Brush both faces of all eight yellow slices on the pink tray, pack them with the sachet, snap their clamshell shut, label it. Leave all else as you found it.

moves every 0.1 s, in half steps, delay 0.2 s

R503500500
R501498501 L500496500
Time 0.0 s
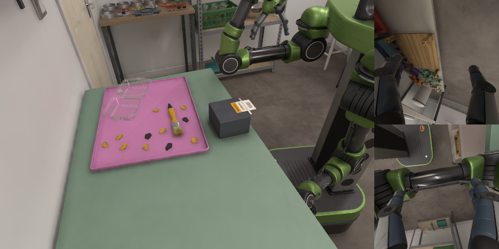C540 R586596508500600500400500494126t500425646i512574647m488574647e542621504 L593755352468588464594533499127t500575645i512426647m488426647e664705423

R501492501e500494500 L500490500e500492500
R501482501e500484500 L501482501e500482500
R503470500e500472500 L501472501e500470500
R503460500e500462500 L503462500e500460500
R503450500e500452500 L501450499e500452500
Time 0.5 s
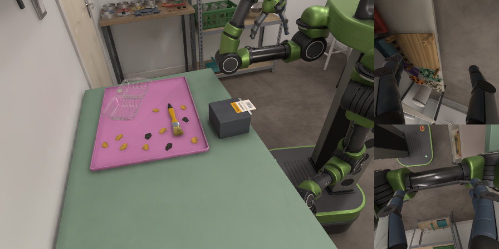C540 R586594508500600500400500494126t500425646i512574647m488574647e542619504 L593753352468588464594533499127t500575645i512426647m488426647e664703423

R503442500e500444500 L501440499e500446500
R501432501e500434500 L500432500e499444499
R501432501e500434500 L500432500e499444499
R501436501e500438500 L501436501e499444499
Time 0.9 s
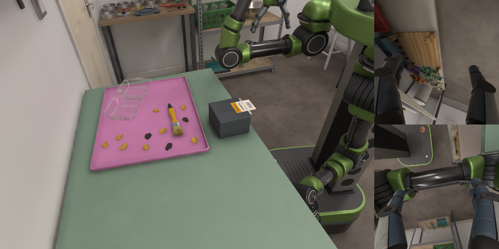C540 R586586508500600500400500494126t500425646i512574647m488574647e542610504 L593745352468588464594533499127t500575645i512426647m488426647e663695423

R503442500e500444500 L501440501e500444500
R503444500e500444500 L501442501e500444500
R503442500e500444500 L500442500e500444500
R503444500e500446500 L500444500e500444500
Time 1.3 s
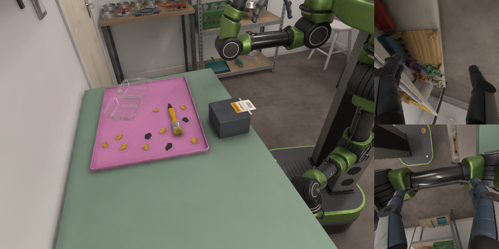C540 R586576508500600500400500494126t500425646i512574647m488574647e542601504 L593735352469588464594533499127t500575645i512426647m488426647e663686423

R501442501e500444500 L500442500e500444500
R501444501e500446500 L500444500e500444500
R501442501e500444500 L503442500e500444500
R503442500e500444500 L503442500e500444500
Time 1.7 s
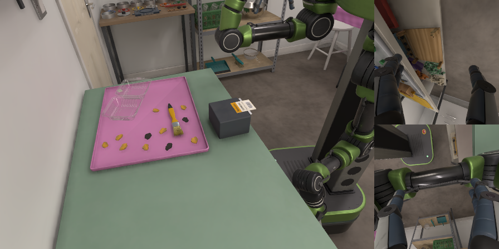C540 R586567508500600500400500494126t500425646i512574647m488574647e542592504 L593726352468588464594533499127t500575645i512426647m488426647e663677423

R503444500e500446500 L503444500e500444500
R503446500e500446500 L500446500e500444500
R503444500e500444500 L500444500e499444499
R501444501e500444500 L500442500e499444499
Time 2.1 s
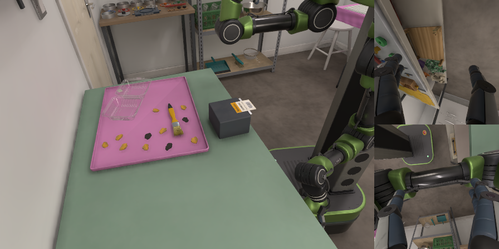C540 R586558508500600500400500494126t500425646i512574647m488574647e542583504 L593717352468588464594533499127t500575645i512426647m488426647e663669423

R501444501e500446500 L501444501e500444500
R501442501e500444500 L501442501e500444500
R503444500e500446500 L501444501e500444500
R503444500e500444500 L500444500e500444500
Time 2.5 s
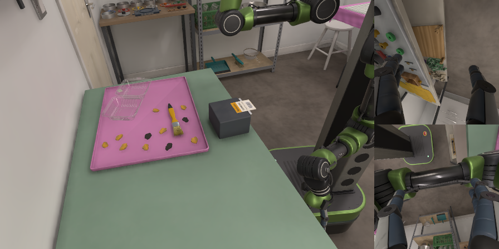C540 R586549508500600500400500494126t500425646i512574647m488574647e542574504 L593708352468588464594533499127t500575645i512426647m488426647e663660423

R503444500e500446500 L501444499e500444500
R503444500e500446500 L501444499e500444500
R501442501e500444500 L503440500e500444500
R501444501e500446500 L501442501e500444500
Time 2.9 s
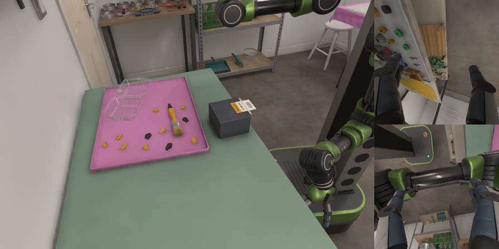C540 R586541508500600500400500494126t500425646i512574647m488574647e542565504 L593699352468588464594533499127t500575645i512426647m488426647e663651423

R501442501e500444500 L501442501e500444500
R503444500e500446500 L501444501e500444500
R503444500e500444500 L500444500e499444499
R504444501e500446500 L500444500e499444499
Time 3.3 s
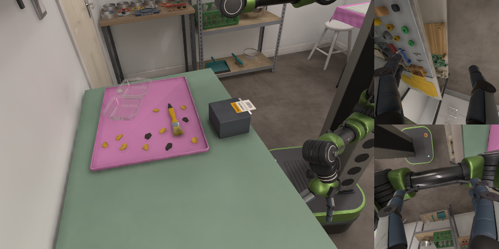C540 R586532508500600500400500494126t500425646i512574647m488574647e542556504 L593690352468588464594533499127t500575645i512426647m488426647e663642423

R504448501e500448500 L500448500e500444500
R503454500e501456501 L503454500e500444500
R503464500e500466500 L503464500e500454500
R501474501 L503474500e500468500
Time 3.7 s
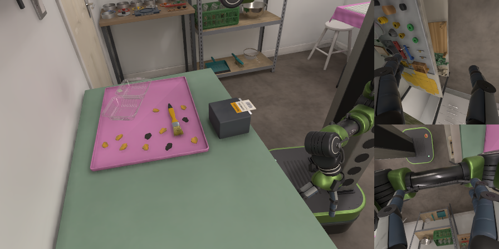C540 R586523508500600500400500494126t500425646i512574647m488574647e542548504 L593682352468588464594533499127t500575645i512426647m488426647e663633423

hold
hold
hold
R503498500
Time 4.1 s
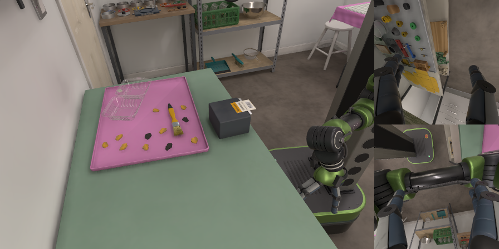C540 R586519508500600500400500494126t500425646i512574647m488574647e542545504 L593678352469588464594533499127t500575645i512426647m488426647e664629423

hold
hold
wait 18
R490510488494504480500t500505500i500495500m500495500 L512480478487492496500t500495500i500505500m500505500
R476522473486506460500t500512500i500488500m500488500 L522460455473486494500t500488500i500512500m500512500
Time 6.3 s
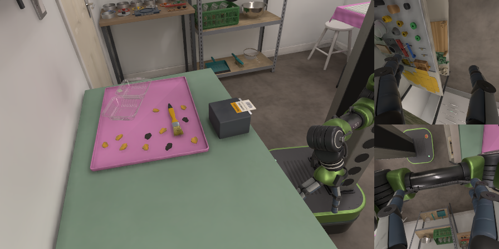C540 R586519508500600500400500494126t500425646i512574647m488574647e542545504 L593678352469588464594533499127t500575645i512426647m488426647e664629423

R460536458476512434500 L530434435459478492500t500488500i500512500m500512500
R450546446470516421500t500511499i500490499m500490499 L531416425450472492500t500489500i500511500m500511500
R444552437464520415500t500511499i500489499m500489499 L526398421445466495500t500489500i500511500m500511500
R442556430460524414500t500511500i500489500m500489500 L519388420441464500500t500489500i500511500m500511500
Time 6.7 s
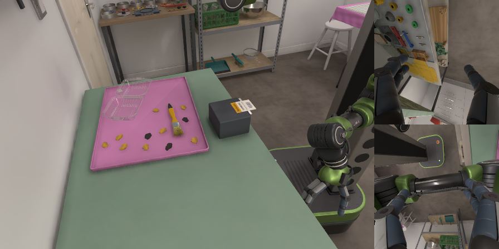C540 R582524502529595490404528497106t500438646i512561647m488561647e544561507 L597670343476581446595530502106t500562646i512439647m488439647e663629423

R440556423457530414500t500512500i500488500m500488500 L508380423438462508500t500489500i500511500m500511500
R437556418455534416500t500513497i500487497m500487497 L496376428438462517500t500489499i500511498m500511498
R433556411455538418500t500512493i500488493m500488493 L477376436440462527500t500489495i500511494m500511494
R429556405456542421500t500513487i500487487m500487487 L459376444445464536500t500489490i500512489m500512489
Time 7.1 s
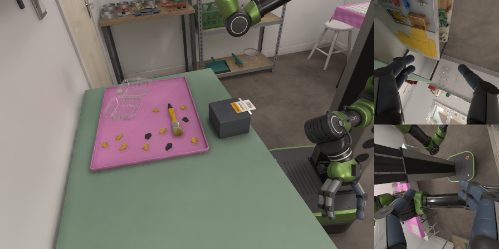C540 R573532490565567465428569498077t500452645i512547646m488547646e554587511 L599651330488559420593534511080t500549646i512452647m488452647e660630419

R423554397457546423500t500507496i500498500m500498500 L440382450450466546500t500487485i500513486m500513486
R418554392457552425500t500508498i500495499m500495499 L423388459454470556500t500491491i500507494m500507494
R410554385460560428500t500503494i500496493m500496493 L405400467462474563500t500496499
R406556378463566431500t500505497i500494496m500494496 L391412476469478569500t500499497i500501497m500501497
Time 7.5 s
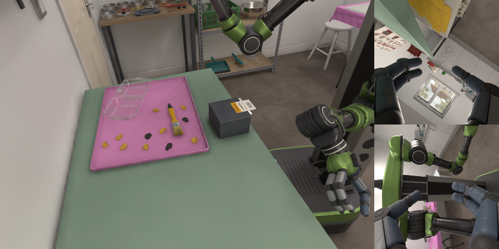C540 R561539473574524437463593492056t500464637i512537641m488537641e570607512 L591632321495531405580558515049t500534633i512468634m488468634e650633412

R398556374469572433500t500509497i500493498m500493498 L378426485479482573500t500498499i500501499m500501499
R391556373473576437500t500499499i500502500m500502500 L368440493488486576500t500492496i500505498m500505498
R386554376481580441500t500502498i500498498m500498498 L360450502499488575500t500499498i500501498m500501498
R383554379485584445500t500495497i500503496m500503496 L357458507506492573500t500499499i500501499m500501499
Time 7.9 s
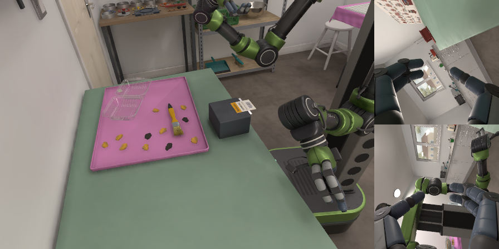C540 R545547453548486413495598481041t500472633i512530636m488530636e588620509 L572619318498516401550585513044t500531631i512470633m488470633e635633404

R380552385494588448500t500500499i500501500m500501500 L356466517513494569500t500502499i500499498m500499498
R381552393501590449500t500507494i500494495m500494495 L355472525517496567500
R384552404508590450500t500498499i500501498m500501498 L357476532523496564500
R390552416513588450500 L357480537528496561500
